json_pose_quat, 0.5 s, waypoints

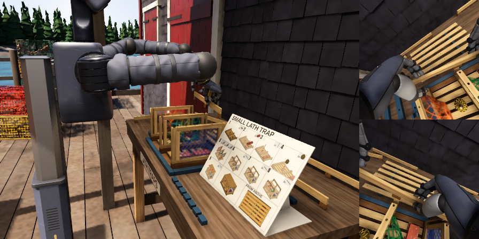R 623 85 271, 3 27 -96, 100 -9 1, 4, tips 15 36 124, 24 55 125, 5 54 125, -10 43 56, -22 42 51. L 627 246 311, -17 -6 -98, -98 3 17, 30, tips 15 -25 124, 24 -69 126, 6 -69 125, -10 -40 66, -21 -40 59. Base. Camera -2 -1052 545, 36 89 -27, 93 -37 2
{"right": {"position": [0.623, 0.085, 0.271], "rotation": [0.090, -0.732, -0.668, -0.103], "gripper": 0.004, "thumb": [0.015, 0.036, 0.124], "index": [0.024, 0.055, 0.125], "middle": [0.005, 0.054, 0.125], "ring": [-0.010, 0.043, 0.056], "little": [-0.022, 0.042, 0.051]}, "left": {"position": [0.627, 0.246, 0.311], "rotation": [0.085, 0.695, -0.713, -0.038], "gripper": 0.030, "thumb": [0.015, -0.025, 0.124], "index": [0.024, -0.069, 0.126], "middle": [0.006, -0.069, 0.125], "ring": [-0.010, -0.040, 0.066], "little": [-0.021, -0.040, 0.059]}, "base": [0.000, 0.000, 0.000]}

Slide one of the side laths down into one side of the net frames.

{"right": {"position": [0.622, 0.086, 0.252], "rotation": [0.074, -0.705, -0.698, -0.099], "gripper": 0.000, "thumb": [0.016, 0.055, 0.116], "index": [0.022, 0.045, 0.121], "middle": [0.005, 0.045, 0.121], "ring": [-0.011, 0.042, 0.056], "little": [-0.021, 0.042, 0.051]}, "left": {"position": [0.627, 0.247, 0.265], "gripper": 0.022, "thumb": [0.015, -0.026, 0.124], "index": [0.023, -0.067, 0.125], "middle": [0.006, -0.067, 0.125], "ring": [-0.009, -0.040, 0.066], "little": [-0.022, -0.039, 0.059]}}
